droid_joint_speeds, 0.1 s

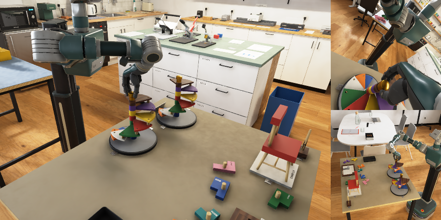R joints 131 61 -129 95 -39 104 65, 408 -286 232, 0 -1 -100, -81 58 -1, 21, tips 14 28 124, 24 64 126, 6 64 125, -10 42 56, -22 42 51. Torso joints 683. Base. Camera 702 -1095 623, -16 86 -48, 98 21 4

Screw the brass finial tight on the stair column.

[-0.10, 0.79, 0.59, 0.43, -0.37, -0.76, 1.97, 0.93, 0.000, 0.000, 0.000, 0.000, 0.000, 0.000, 0.000, 0.000, 0.000, 0.000, 0.000, 0.000, 0.000, 0.000, 0.000, -0.006, 0.000, 0.000, 0.00]
